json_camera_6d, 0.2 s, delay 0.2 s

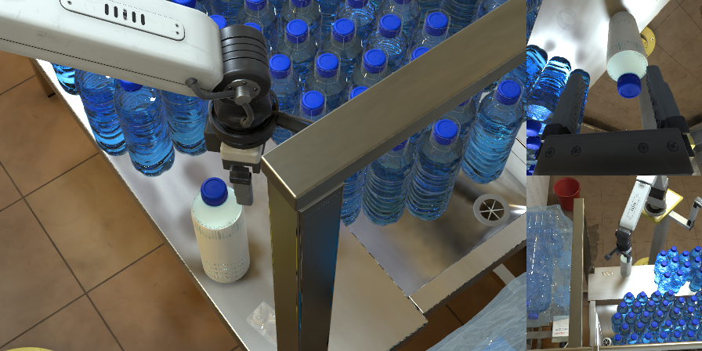R -14 -7 966, 4 49 87, -17 86 -48, 58. Camera 1075, -3 -49 -87
{"arm": {"position": [-0.014, -0.007, 0.966], "rotation": [0.985, 0.126, -0.118, -0.167, 0.860, -0.482], "gripper": 0.058}}

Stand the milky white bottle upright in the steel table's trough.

{"arm": {"position": [-0.056, 0.015, 0.988], "rotation": [0.985, 0.130, -0.110, -0.167, 0.862, -0.478], "gripper": 0.058}}
